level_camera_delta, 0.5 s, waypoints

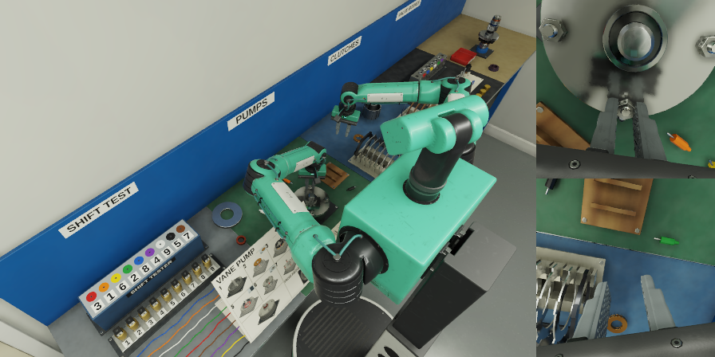R 306 1074 1148, 0 100 0, -92 0 39, 32. L 157 1196 946, -1 100 0, -100 -1 8, 16. Base. Camera 1273, -2 77 64, 100 2 0

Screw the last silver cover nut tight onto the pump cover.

R500500499 L501499499500437500511 B500500500
